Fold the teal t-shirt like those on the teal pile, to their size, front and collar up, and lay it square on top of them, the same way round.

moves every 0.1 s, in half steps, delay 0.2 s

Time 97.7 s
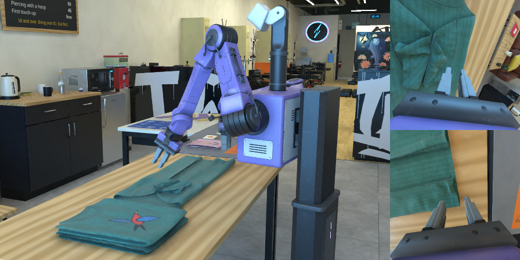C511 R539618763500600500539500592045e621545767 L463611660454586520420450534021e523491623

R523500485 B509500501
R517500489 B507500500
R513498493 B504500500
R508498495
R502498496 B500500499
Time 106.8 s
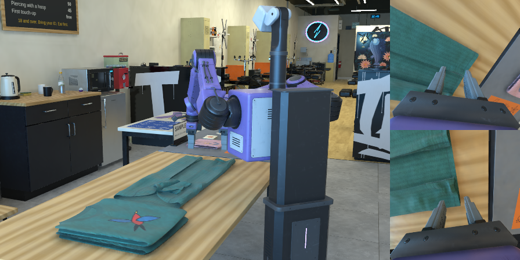C511 R539618762500600500539500592045e619541746 L496616766497599515513485598044e509512690

L497514548486526499500
L497512544488524499500
L497512540488522499500
L498510532490518499500
L499506520
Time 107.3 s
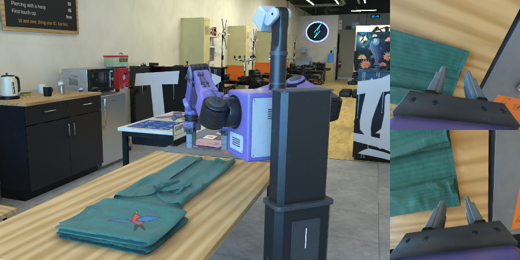C511 R539618762500600500539500592045e619541746 L496619776499600504531496595044e505527699

hold
L500500504
hold
hold
R500506500 L500506500
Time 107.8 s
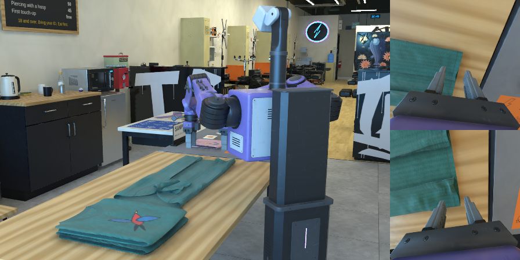C511 R539618762500600500539500592045e619541746 L496620780500600500539500592044e505536702

R500514498 L500512500
R500522498498500500500 L500520500498500500500
R500526498 L500524500
R500530498 L500526500498500502500
R500532498498500502500 L500528500498500502500
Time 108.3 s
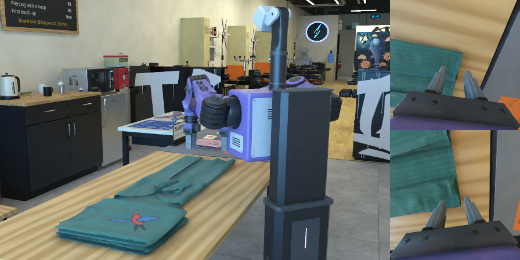C511 R539620762500600500539501592045e618542746 L496622780500600499539501592044e505537702

R500534498496500502500 L500528500498500502500
R502534498 L502530500496500502500
R502534498 L502532500
R500534500498500502500 L500532500
R500532500498500502500 L500528500498500500500
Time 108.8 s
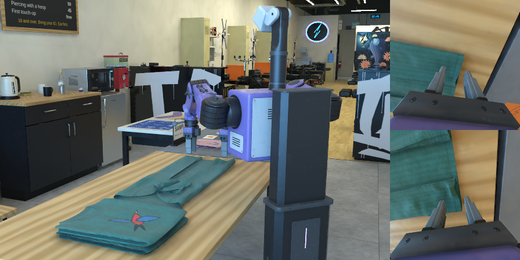C511 R539627762499600497539503592045e618546747 L496628780499600497539503592044e505542703

R500530498 L500526500
R500526498498500500500 L500524500498500502500
R500524498498500500500 L500522500
R500516500 L500514500
hold
